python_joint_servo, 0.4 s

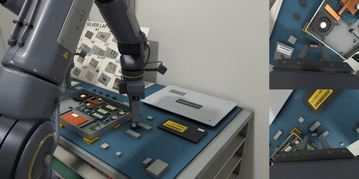R joints -31 45 -18 95 -9 47 62, 480 -76 61, 0 0 -100, -62 -78 0, 42. L joints 9 35 -3 95 -25 49 -53, 485 302 51, 0 0 -100, -85 -52 0, 41. Torso joints 530. Base. Camera -31 -531 431, 69 61 -39, 66 -75 -2
right.servo_j([-0.539, 0.790, -0.319, 1.661, -0.152, 0.825, 1.083])
right.gripper.move(0.042)
left.servo_j([0.152, 0.607, -0.045, 1.665, -0.428, 0.851, -0.926])
left.gripper.move(0.041)
torso.move(0.530)
base.move(0.000, 0.000, 0.000)

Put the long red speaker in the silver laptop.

right.servo_j([-0.538, 0.793, -0.318, 1.658, -0.151, 0.825, 1.083])
left.servo_j([0.163, 0.647, -0.053, 1.672, -0.439, 0.802, -0.919])
